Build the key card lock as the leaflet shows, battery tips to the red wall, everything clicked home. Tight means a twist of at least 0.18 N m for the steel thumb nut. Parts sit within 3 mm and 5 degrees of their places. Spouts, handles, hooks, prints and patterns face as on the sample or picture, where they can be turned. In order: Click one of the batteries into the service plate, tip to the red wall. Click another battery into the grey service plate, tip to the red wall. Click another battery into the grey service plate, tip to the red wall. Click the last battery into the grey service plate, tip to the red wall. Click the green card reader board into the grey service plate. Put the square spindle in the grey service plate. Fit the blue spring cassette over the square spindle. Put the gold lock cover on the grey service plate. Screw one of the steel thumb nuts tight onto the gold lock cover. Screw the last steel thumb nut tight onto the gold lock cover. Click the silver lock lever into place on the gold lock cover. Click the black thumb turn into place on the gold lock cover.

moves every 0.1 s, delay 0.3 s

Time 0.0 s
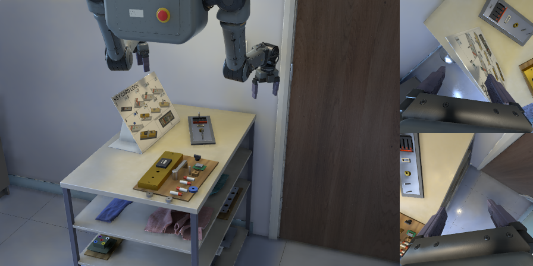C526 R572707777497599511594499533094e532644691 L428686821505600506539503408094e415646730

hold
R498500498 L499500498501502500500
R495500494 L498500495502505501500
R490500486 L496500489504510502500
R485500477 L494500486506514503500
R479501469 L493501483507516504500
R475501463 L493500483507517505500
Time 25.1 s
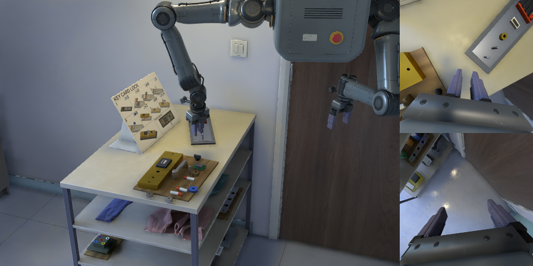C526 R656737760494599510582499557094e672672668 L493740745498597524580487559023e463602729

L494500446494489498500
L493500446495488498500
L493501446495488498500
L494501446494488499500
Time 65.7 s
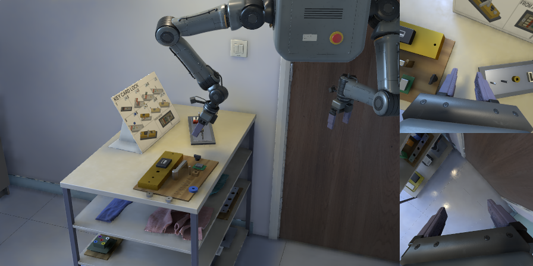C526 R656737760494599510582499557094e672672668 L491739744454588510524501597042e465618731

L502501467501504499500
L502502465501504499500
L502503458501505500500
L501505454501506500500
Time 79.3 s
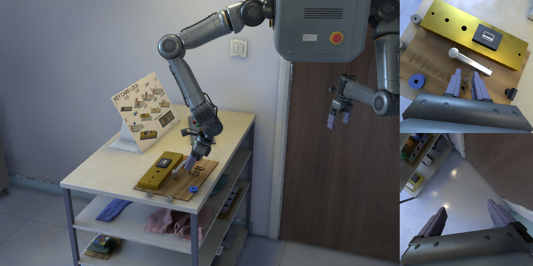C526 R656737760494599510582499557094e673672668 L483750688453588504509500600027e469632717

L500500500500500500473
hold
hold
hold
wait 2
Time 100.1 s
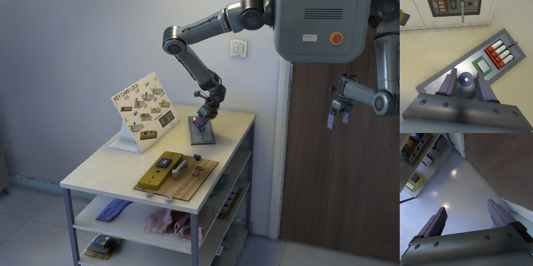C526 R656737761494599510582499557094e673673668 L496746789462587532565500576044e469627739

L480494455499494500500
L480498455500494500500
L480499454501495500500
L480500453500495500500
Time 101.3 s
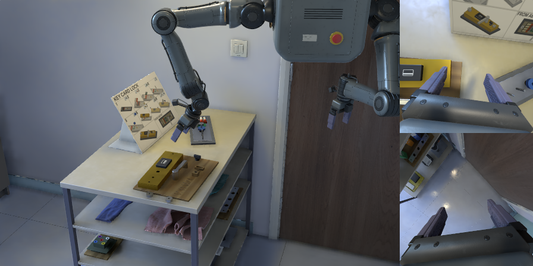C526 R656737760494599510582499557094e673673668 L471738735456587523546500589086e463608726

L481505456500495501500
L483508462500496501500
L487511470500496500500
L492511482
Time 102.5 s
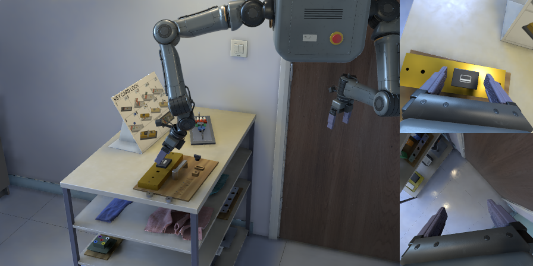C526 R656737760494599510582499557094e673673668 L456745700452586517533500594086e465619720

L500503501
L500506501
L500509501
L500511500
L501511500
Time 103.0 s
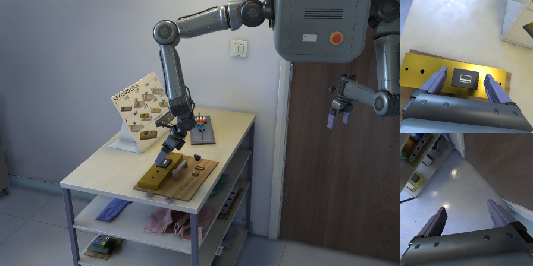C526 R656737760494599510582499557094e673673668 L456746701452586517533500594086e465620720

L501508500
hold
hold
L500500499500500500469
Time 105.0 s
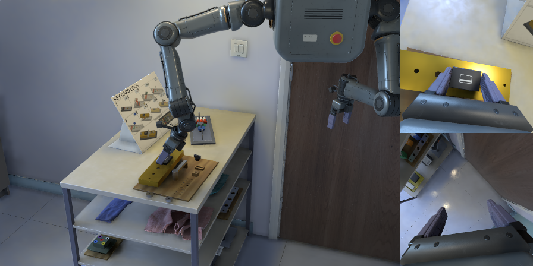C526 R656737760494599510582499557094e673673668 L457745702452586517533500594067e464618721

L517491548500495500500
L518496550500495500500
L519498550500494499500
L519499550500494499500
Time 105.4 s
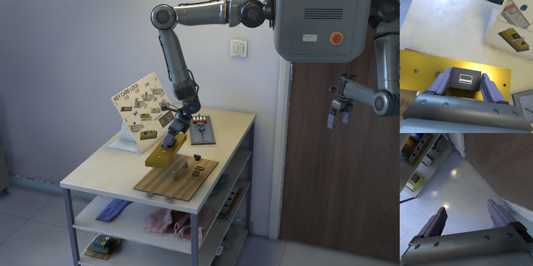C526 R656737760494599510582499557094e673673668 L462733717452587514527500596067e462603725

L518500550500495500500
L518500550499495500500
L517500550499495500500
L517499550500495501500e508535523
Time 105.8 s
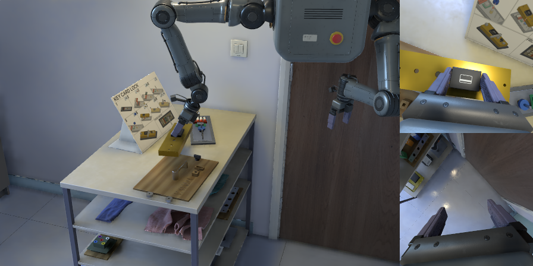C526 R656737760494599510582499557094e673673668 L471732739451587510519500598067e462601727

L518499549500494501500
L518499550500494501500
L518500549499495501500
L519501549499495500500
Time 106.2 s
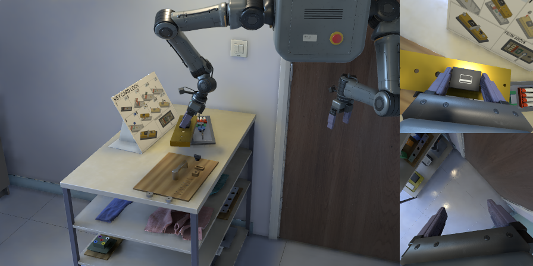C526 R656737760494599510582499557094e673673669 L479732761451587506511500599067e465614734

L519502549500495500500e524525536
L518504548500495501500e527517542
L517507546500495501500e528509544
L513512536500496500500e525504537
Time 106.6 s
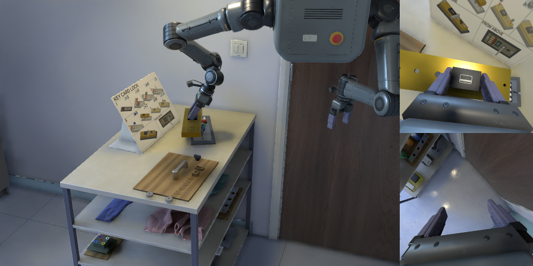C526 R656737760494599510582499557094e673673669 L487732783450587501502500600067e473629748

L508517523500498500500e520503526
L503516510e513504514
L501513503500500500500
L500508500
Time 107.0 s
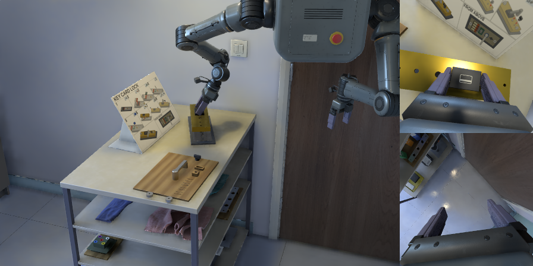C526 R656737761494599510582499557094e673673669 L494736803450586497495500600067e484634765

L500504499
hold
hold
hold
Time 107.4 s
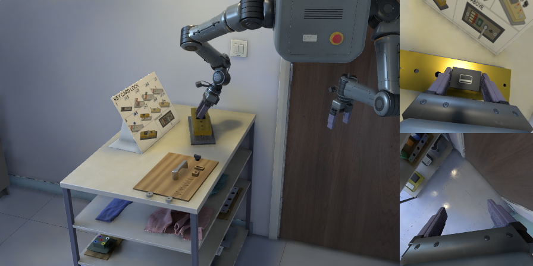C526 R656737760494599510582499557094e673673669 L495742805449586497494500600067e488636769

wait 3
L500500500
L500502500500499501500
L500504501
L500504501
L499504500
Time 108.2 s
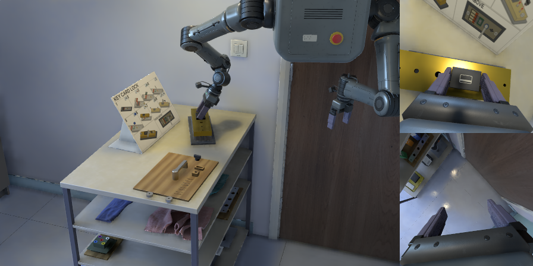C526 R656737760494599510582499557094e673673669 L495743805449586497494500600067e488636769

L499504500
L500505500
L500505500
L500504500
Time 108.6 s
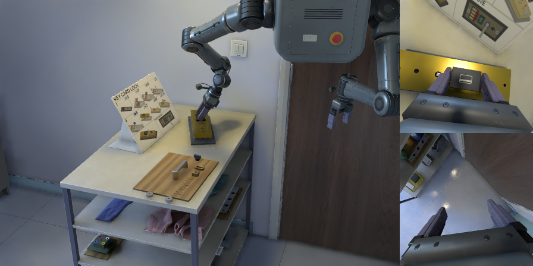C526 R656737760494599510582499557094e673673669 L495745805449586497493500600067e490637769

L500504500
L500504500
L500504500
L500504499
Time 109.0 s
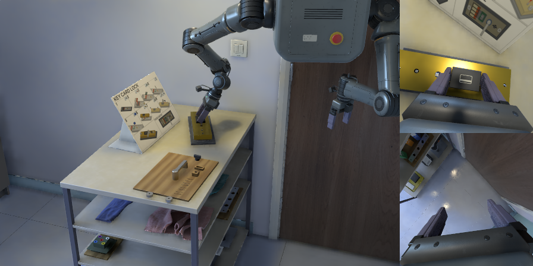C526 R656737760494599510582499557094e673673669 L495747805449586497493500600067e490638769

hold
hold
L500500500
L499500500501500500510
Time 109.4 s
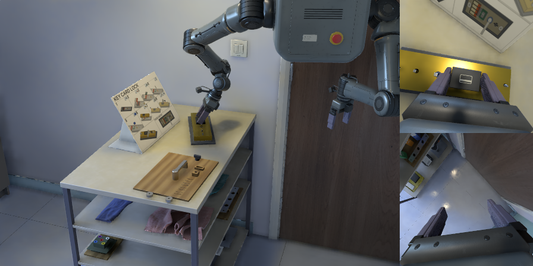C526 R656737761494599510582499557094e673673669 L495749805449586496493500600067e491639770

L499500500501500500508
hold
hold
hold
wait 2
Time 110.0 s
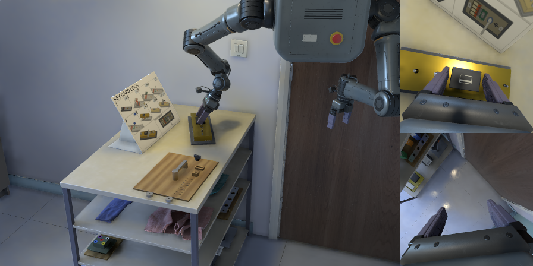C526 R656737760494599510582499557094e673673669 L495749805449586497493500600077e491639769

hold
L500495500
L500488499
L499482493500499500500
L497479483501497499460
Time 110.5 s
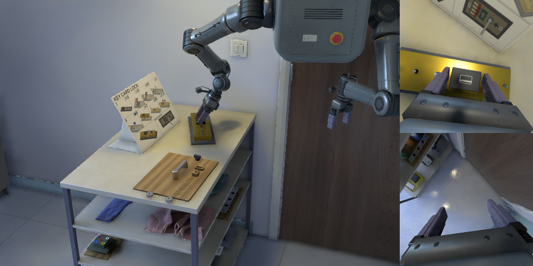C526 R656737760494599510582499557094e673673669 L495749805449586497493499600075e491639769

L494483468503495497500
L491490455504493496500
L491495450504492496500
L492498450504492495500
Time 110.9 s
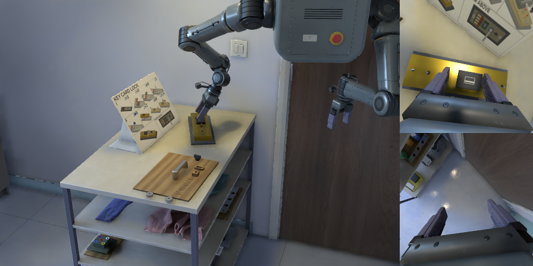C526 R656737761494599510582499557094e673673668 L494741800450587497490498599075e486635767

L492500450504492495500
L491501449504492496500
L491501450504492495500
L491500450504491495500
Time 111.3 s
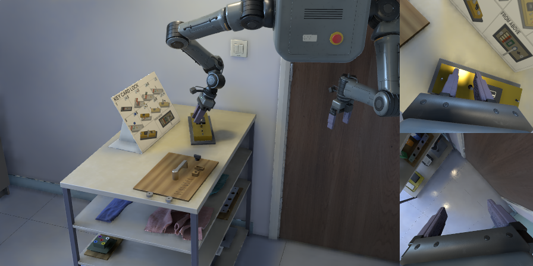C526 R656737760494599510582499557094e673673668 L490739778456590497478492597035e474628752

L491500450503491495500
L492501451503492495500
L492501450504492495500
L491500450504491495500
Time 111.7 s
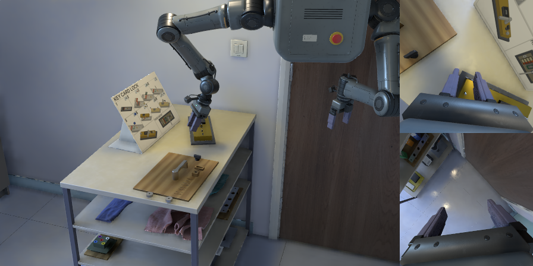C526 R656737760494599510582499557094e673673668 L486739756463593498465488593035e466617738

L491500450503491495500
L492500451503492495500
L492500451503492495500
L491500451503491495500
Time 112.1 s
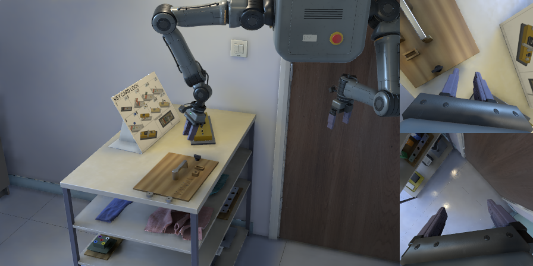C526 R656737760494599510582499557094e673673668 L482739733470595498452487587035e463606728

L492500451503491495500
L492501451503491496500
L492501451502491496500
L491500451502491495500
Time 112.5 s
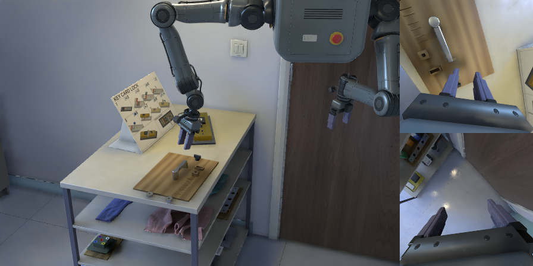C526 R656737760494599510582499557094e673673669 L478739711477597498440488579035e462600725

L491500451502491495500
L492500450502491495500
L492500450502491495500
L492501450501491496500
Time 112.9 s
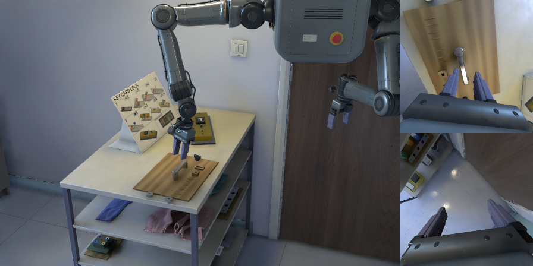C526 R656737760494599510582499557094e673673669 L474739689485599498429490570035e462604723

L492502450501491496500e506528482
L492504450501491496500e508528476
L491509451501491496500e512532472
L492516456501492496500
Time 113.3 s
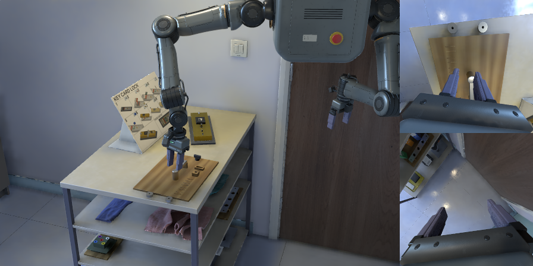C526 R656737760494599510582499557094e673673669 L470740667492600499419494559035e464615720

L495522466500494497500
L497526477500496498500
L498522490
L498514497
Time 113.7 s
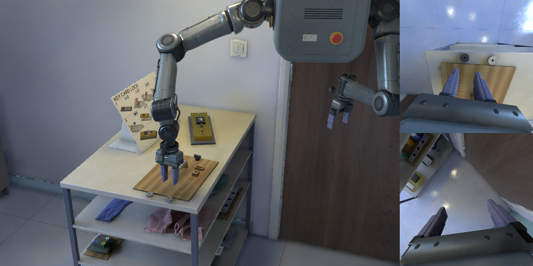C526 R656737760494599510582499557094e673673669 L467746645499600500412499547035e471632704

L498509501
L499505500
L500502500
hold
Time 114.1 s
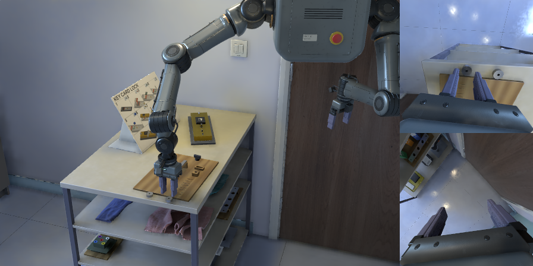C526 R656737760494599510582499557094e673673668 L466753642500600500411500546035e474637700

hold
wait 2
L500502500500497500510
L500505500500495500500
L500509500500495500500
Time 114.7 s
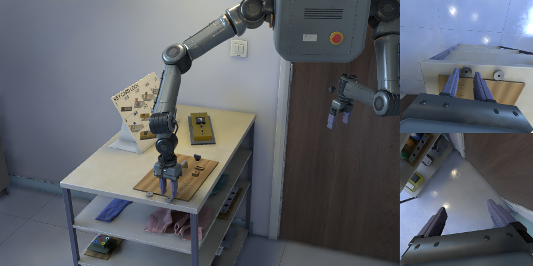C526 R656737760494599510582499557094e673673668 L466754642500600500411500546035e475638699

L499513500500496500500
L500512499
L500508499
hold
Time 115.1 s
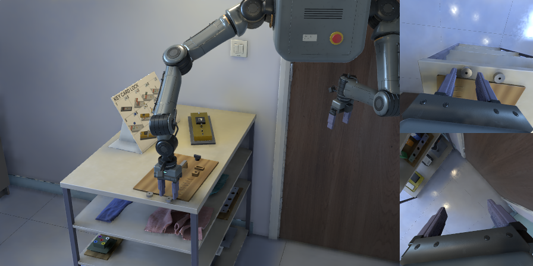C526 R656737760494599510582499557094e673673668 L466756642500600500409500541045e476639698

hold
L500500500500500500478
hold
hold
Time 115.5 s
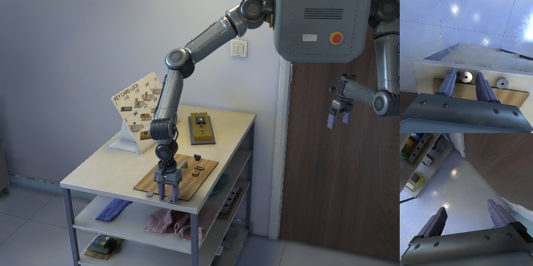C526 R656737760494599510582499557094e673673668 L466760642500600500408500539045e477641696

hold
hold
hold
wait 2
L500495500500500500497
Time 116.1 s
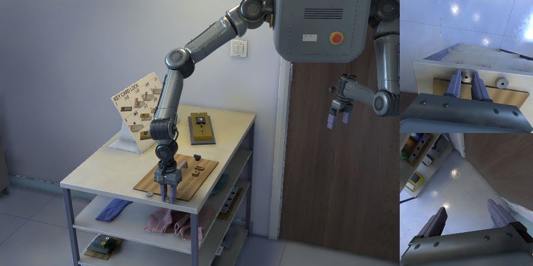C526 R656737760494599510582499557094e673673668 L466760642500600500408500539026e477641696

L500488501
L500477503500499500500
L501468509500498500500e483479519
L502465521500496500500e480472528
L505468534500493500500
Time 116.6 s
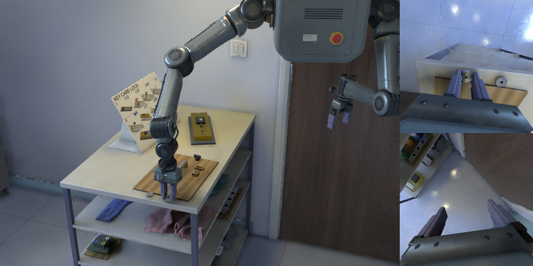C526 R656737760494599510582499557094e673673668 L466757642500600500408500539026e476639698

L507477543500491500500
L508487548500490499500
L508494551500489499500
L508497551500489499500
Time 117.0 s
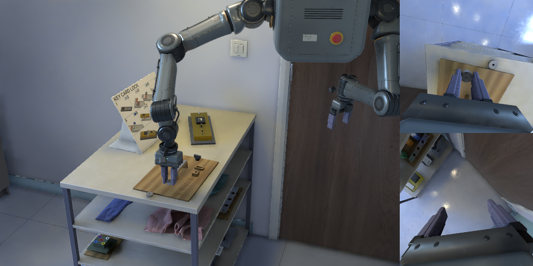C526 R656737760494599510582499557094e673673668 L467743651499600499406500533026e468627709

L508499551501489500500
L508500551501489500500
L508501551500489499500
L507500551500489499500
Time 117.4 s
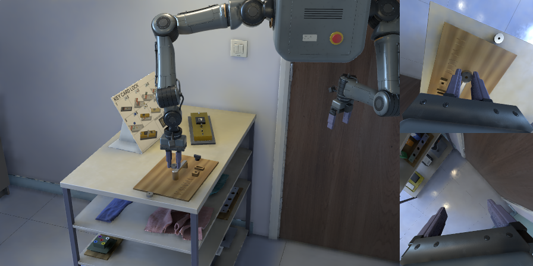C526 R656737760494599510582499557094e673673668 L471739673500600499401500517026e463611720

L507500551500489500500
L508500551500490500500
L508500551500490500500
L508500551500489500500
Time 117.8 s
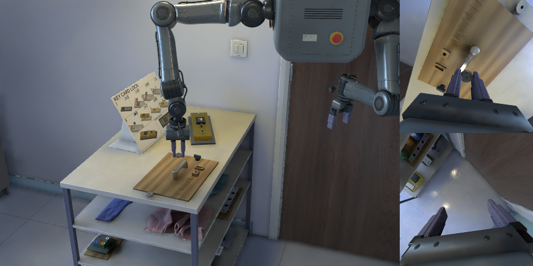C526 R656737760494599510582499557094e673673668 L474739695500600500400500500026e462601724

L507500551500489500500
L508500551500489500500
L508500551500489500500
L508500551500489500500
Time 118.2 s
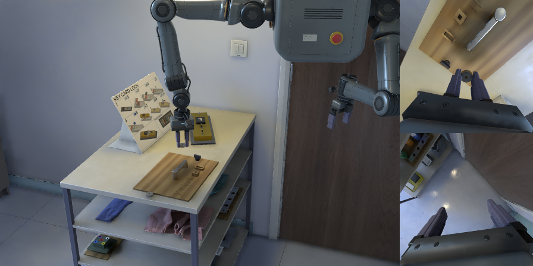C526 R656737760494599510582499557094e673673668 L478739718500600500401500484026e462595726

L508500551500489500500
L507500551500490500500
L508501550500490500500
L508500551500489500500
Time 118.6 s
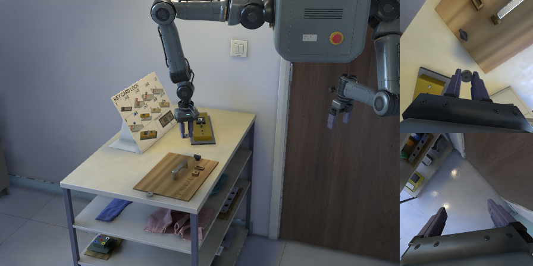C526 R656737760494599510582499557094e673673668 L482739741500600500406500467026e462597727

L508500551500489500500
L508500551500489500500
L508500551500489500500
L508500551500490500500e509526522
